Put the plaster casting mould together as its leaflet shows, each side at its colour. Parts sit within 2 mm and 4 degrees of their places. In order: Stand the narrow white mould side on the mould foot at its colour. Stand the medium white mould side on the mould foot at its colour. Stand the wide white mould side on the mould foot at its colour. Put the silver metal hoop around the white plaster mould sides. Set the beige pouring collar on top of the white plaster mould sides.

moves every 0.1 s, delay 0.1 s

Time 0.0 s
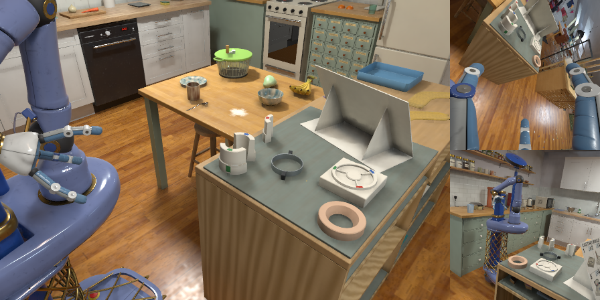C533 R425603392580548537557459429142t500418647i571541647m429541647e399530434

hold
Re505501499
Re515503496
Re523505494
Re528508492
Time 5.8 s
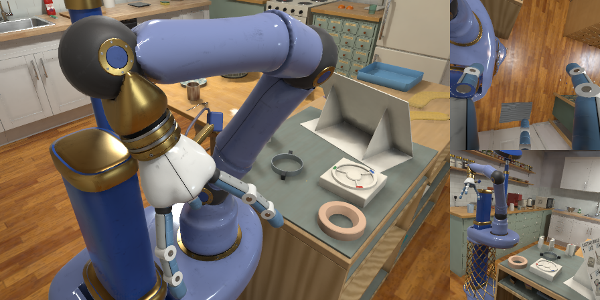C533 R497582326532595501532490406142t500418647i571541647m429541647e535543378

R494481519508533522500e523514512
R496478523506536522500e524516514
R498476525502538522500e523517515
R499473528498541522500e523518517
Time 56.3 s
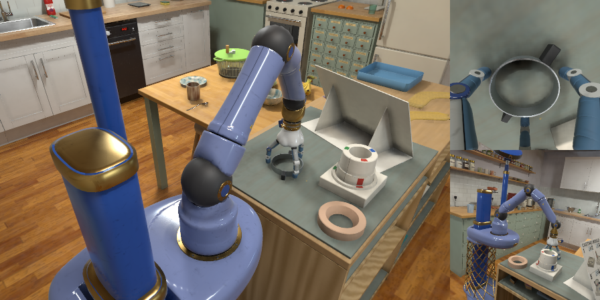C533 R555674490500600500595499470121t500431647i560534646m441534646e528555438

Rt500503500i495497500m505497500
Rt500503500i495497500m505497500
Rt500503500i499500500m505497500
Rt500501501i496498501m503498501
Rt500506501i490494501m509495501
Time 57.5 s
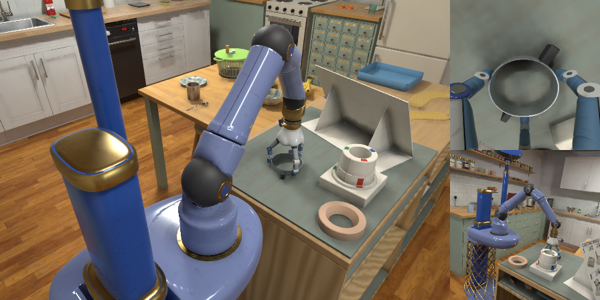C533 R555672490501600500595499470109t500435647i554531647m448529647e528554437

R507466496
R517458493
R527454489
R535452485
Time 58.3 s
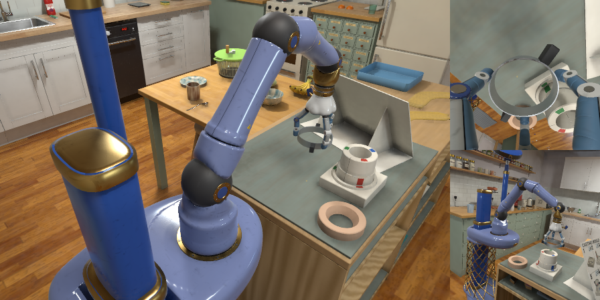C533 R576637481500600500594500467109t500435647i554531647m448529647e527545424

R549480472500528500500
R547489473500528500500e520510495
R543494475500522499500
R535501479500513499500
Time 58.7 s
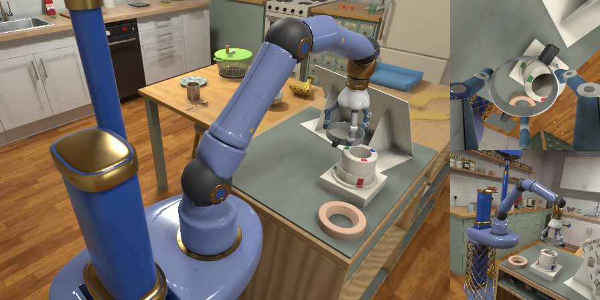C533 R596630470499600500577501436109t500435647i554531647m448529647e533547421

R526507485i485490500
R515512491
R506514496
R501511499
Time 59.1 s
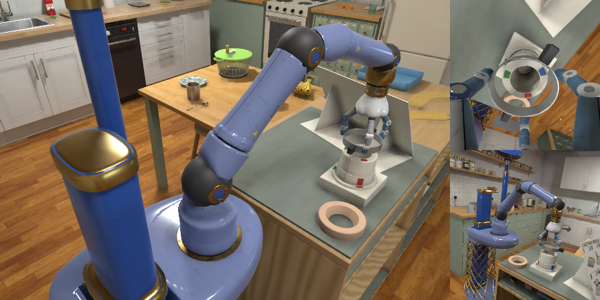C533 R606634464500600500572500430109t500434647i554530647m448529647e540552420

R500506500
hold
hold
hold
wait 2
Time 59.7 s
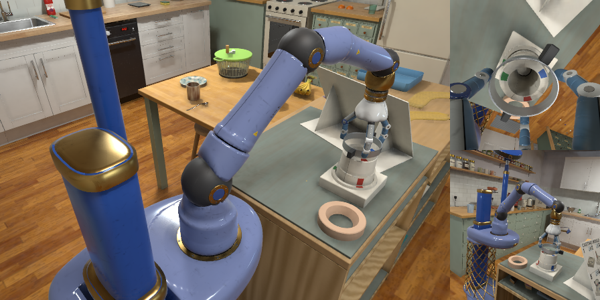C533 R606636464500600500572500430109t500434647i554530647m448529647e540552420

R499503499
R499506498500499501500
R499507498
R500507499
R500508499
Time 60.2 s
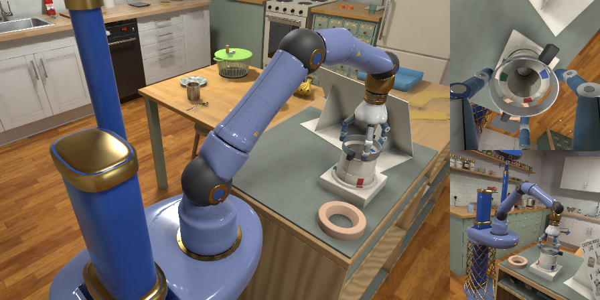C533 R606638464499600500572501431109t500434647i554530647m448529647e541553420

R500509500
R500512500i485489500
R499515500
R500517500
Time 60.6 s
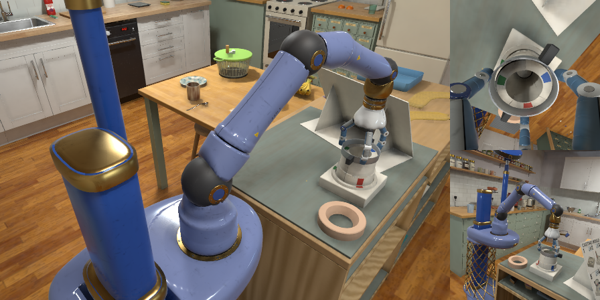C533 R606643464499600500572501431109t500434647i554530647m448529647e542554421

R500517500
R500515500
R499514499
R500511499
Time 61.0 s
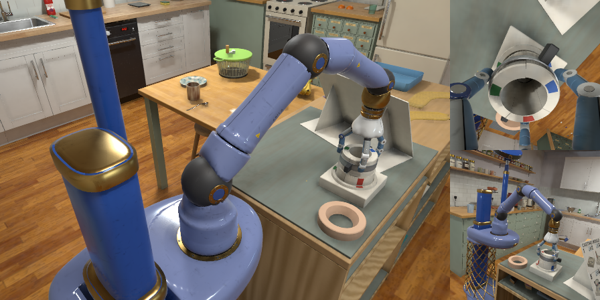C533 R606650464499600500572501431109t500434647i554530647m449529647e543556422

R500508500
R500505500
R500503500
hold
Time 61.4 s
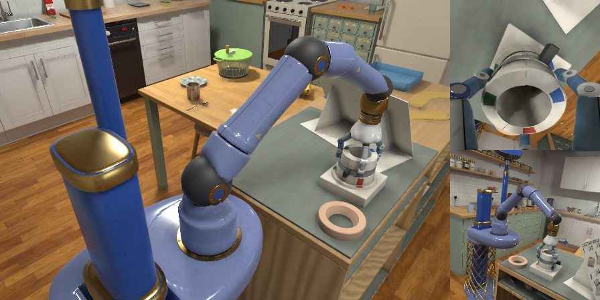C533 R606654464499600500572500431109t500434647i554530646m449529647e544557423

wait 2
Rt500506501i492495501m507496501
R500500500t500499500i500500501m500500501
Ri501500500m499500500
Rt500499500i501501500m499501500
Rt500498500i502501500m499501500
Rt500497500i502501500m498501500
Rt500493500i507504500m491505500
Rt500493500i508506500m489507500
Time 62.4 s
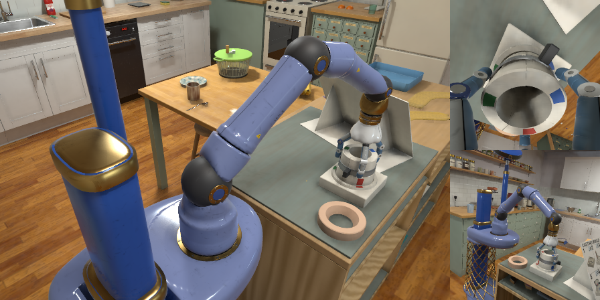C533 R606654464499600500572501431115t500431647i557531647m446531647e544557423

hold
Rt500499500
hold
R500496499
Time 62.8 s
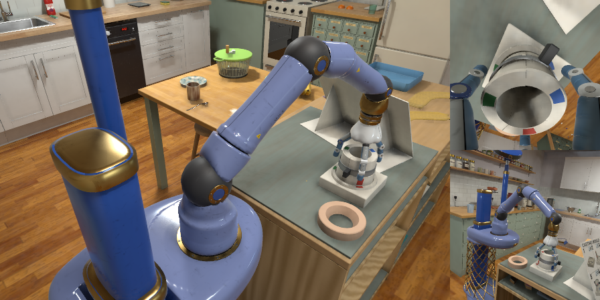C533 R606654464499600500572501431134t500424647i565537647m436537647e544557423

R500486500
R500472500
R501456499500500499500
R499453491501500497500t500505500i497498500m502499500
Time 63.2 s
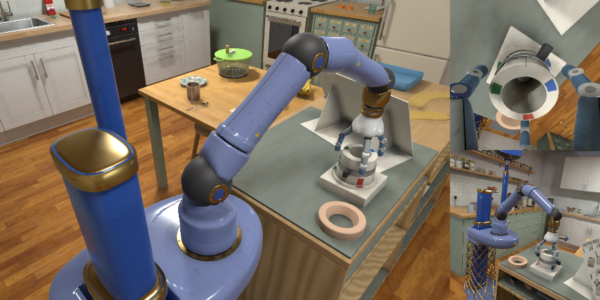C533 R606643463500600500572500431134t500425647i565537647m435537647e541553421

R489469473503500492500t500510500i492496500m507496500
R477491457504499488500t500512500i490494500m509495500
R467510451504499487500i490495500m509495500
R462521452504499489500t500506500i490494500m508495500
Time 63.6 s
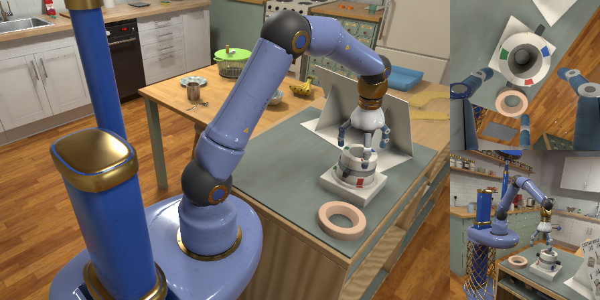C533 R598637449516599506573493432113t500436647i555532647m444533647e525539409

R460525453503499491500t500504500i490494500m509495500
R459525453501499493500t500505500i490494500m509495500
R459525453500499495500t500506500i490494500m509495500
R461525457499499497500t500508500i490494500m509495500
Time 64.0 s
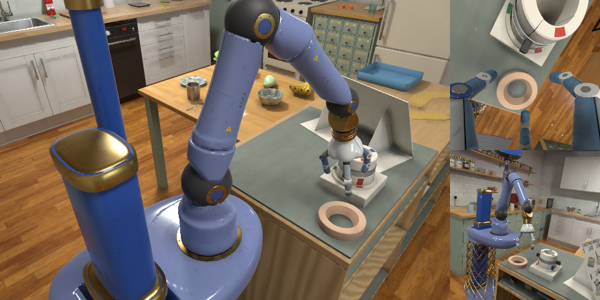C533 R582647429527596510573486433092t500442647i544525647m454527647e510532399

R466525462t500508500i490494500m509494500
R474524471t500508500i490494500m510494500
R485523482t500508500i495497500m510494500
R493520492t500510500i496498500m505497500
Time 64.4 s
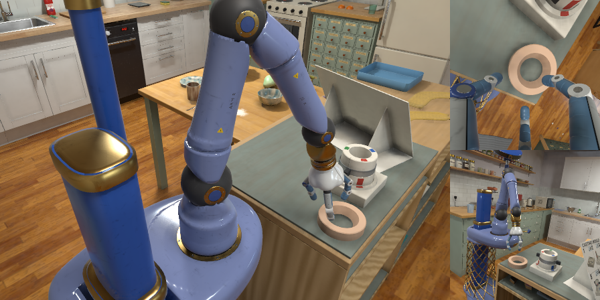C533 R570657417528595509573485433069t500452647i533519647m465520647e508531396

R498513498t500512500m504498500
R500506499t500503499i495497499m505497498
Rt500501500i499499500m502499500
R500501500t500502500
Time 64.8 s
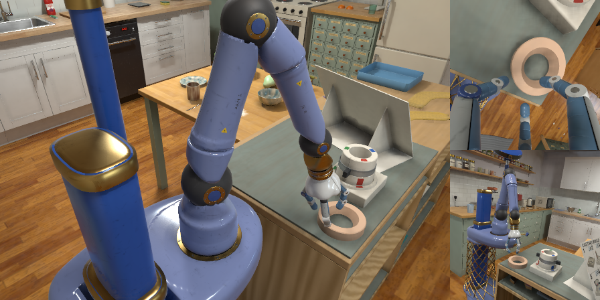C533 R570661416528596509573485433057t500460647i530517646m470517646e511532397

Rt500504500i501501500m499501500
hold
hold
R499508500t500501500
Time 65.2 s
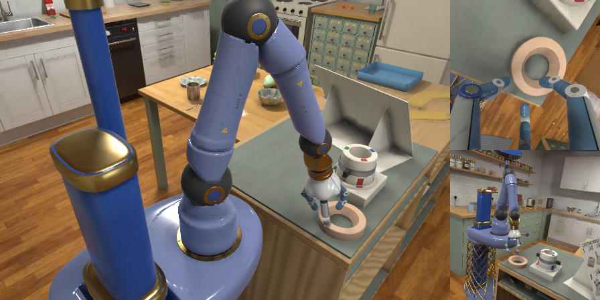C533 R570661416528596509573485433057t500463647i531518646m469518646e512532397

R498516500499499500500
R499521500
R500522500t500503500i498499500m502499500
R500520500t500505500i496497500m504498500
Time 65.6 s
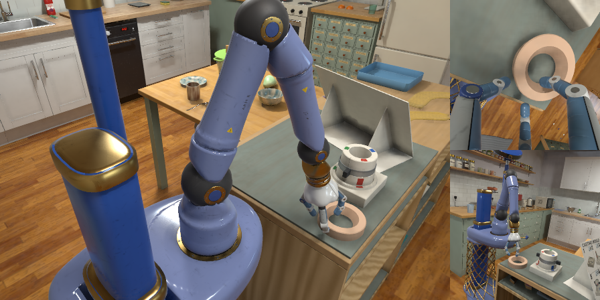C533 R570669416528596508573485434056t500464647i531518646m469518646e520535401

R500515500t500505500
R500508500t500505500i496498500m504498500
Rt500505500i496498500m504497500
Rt500505500i496498500
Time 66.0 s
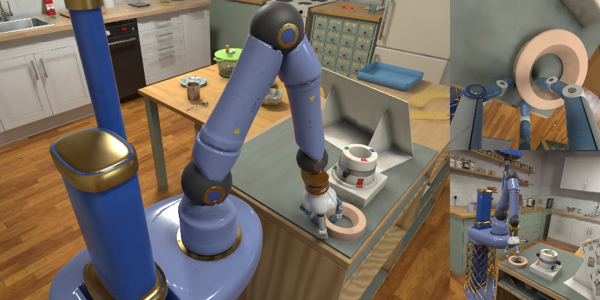C533 R570673416528596508573485434046t500470647i527515646m473516646e525537402

Rt500505500i496498500m504497500
Rt500505500i496498500m504498500
Rt500501500i496498500m504498500
Rt500499500i496498500m504498500
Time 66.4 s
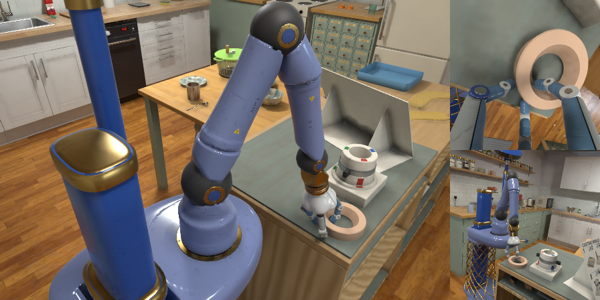C533 R569673416528596508573485434035t500475647i522513647m478513646e525537402

Ri496497500m504498500
Rt500504499i497498499m502499499
Rt500510496i490494495m510495495
Rt500516494i483491491m516491491
Rt500516493i481489489m519490490
R500500500t500514494m518492491
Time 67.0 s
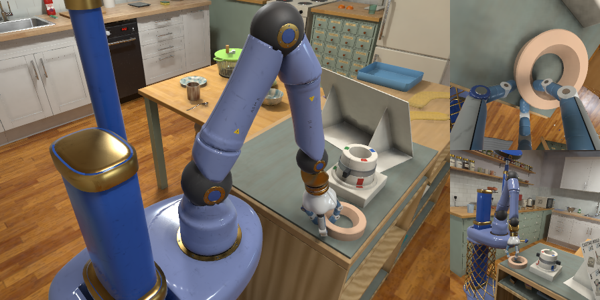C533 R570673416528596508573485434030t500477646i520512646m480510645e525537402

Rm517495493
R500499500m517496493
R500494500m517497493
R501486500
R504476500i480488489
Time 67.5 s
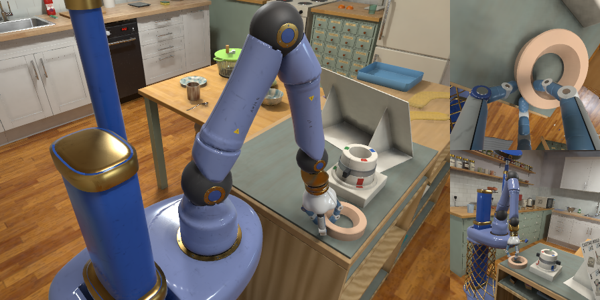C533 R570673416528596508573485434028t500479645i521512646m481508645e524537402

R510468501
R522462502t500510496m517497493
R535460503
R545460505e499499492
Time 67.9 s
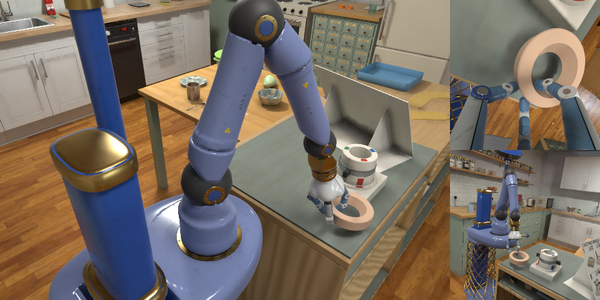C533 R576658417527596508573485434027t500480645i521513647m482509645e513532397

R548461507m517498493
R548461510501496498500
R545461517502490496500
R533462528502486495500m517499492
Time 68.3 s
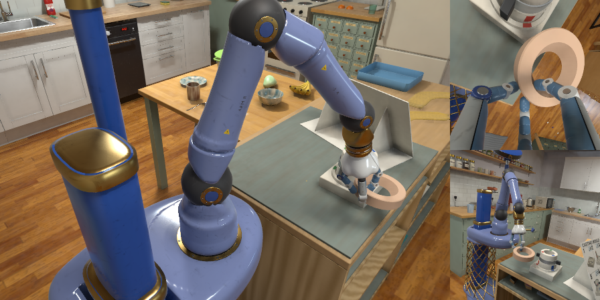C533 R596642420527596510576485437027t500480645i522513647m483509645e517533396

R519464540502486496500
R500471548502489497500
R486479551502493497500
R480486549502496498500t501508497i478488488m517500493
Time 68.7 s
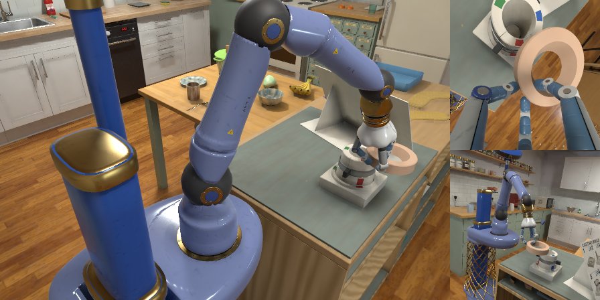C533 R601629438529594517585483451027t500481645i523513647m483510645e515533399

R480492543
R485502533
R489511524
R494515513
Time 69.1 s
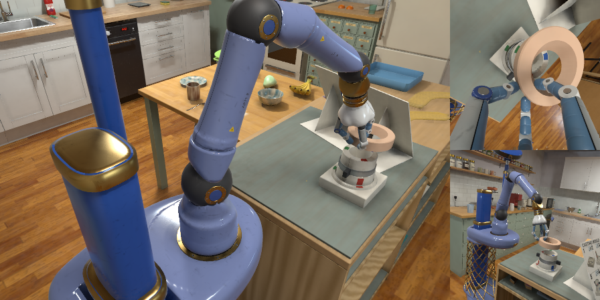C533 R594628454529594518586482452027t500481645i523512647m484511645e515534403

R497515505t501507497i476489487m515499493
R499510500
R500505500
R500501500
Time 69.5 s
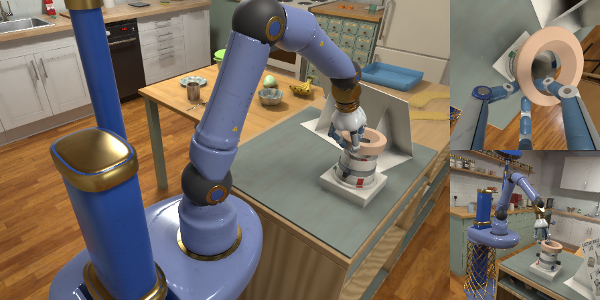C533 R593633456529594518586482452027t500481645i523513647m484511645e516534404

hold
Rt501506498i475489487m515499494
hold
Rt501506498
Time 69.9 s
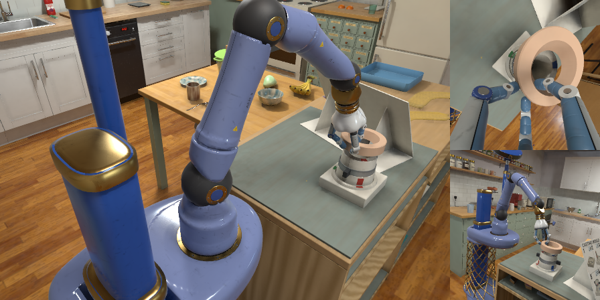C533 R593634456529594518586483452027t500481645i523513647m484511645e517534404

R500499499501500499500t501506498i475489487
Rt501506497
Rt501506497
R499500500t501506497i475489486
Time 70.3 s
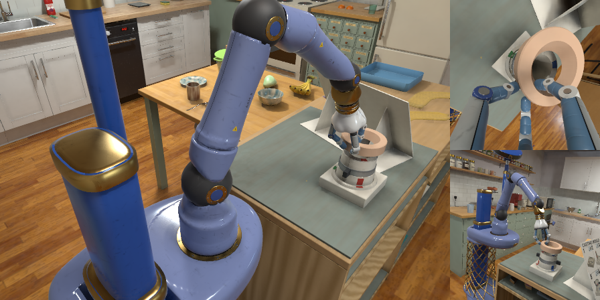C533 R593634456530594519586482452027t500481645i523513647m484511645e517534404

R499504498t501505497
R498509495t501505497i475489486
R499512495t501505498
R499512498t501505498
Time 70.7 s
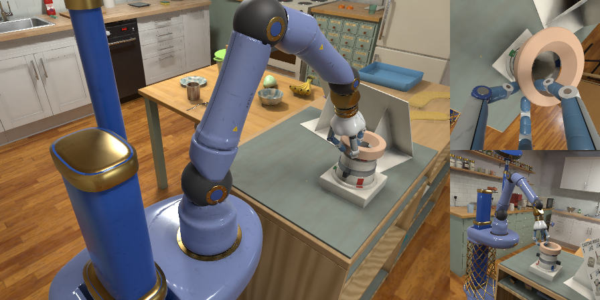C533 R592636455530594519586482452027t500481644i522513647m484511645e517534404

R500509500t501505498
R500506500t501505498
R500504499t501505498
R500503499t501505498
